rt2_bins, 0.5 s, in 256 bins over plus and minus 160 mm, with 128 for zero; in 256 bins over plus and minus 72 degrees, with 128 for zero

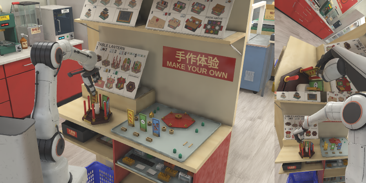R 683 45 143, 17 -21 -96, 82 57 2, 0, tips 21 57 176, 34 78 178, 9 78 178, -14 60 79, -31 60 73. Base. Camera -814 -572 831, 90 21 -39, 22 -97 0

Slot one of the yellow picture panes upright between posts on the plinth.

0 127 127 127 128 128 128 255 128 128 128 128 128 128 128 128 128 128 128 128 128 128 128 128 128 128
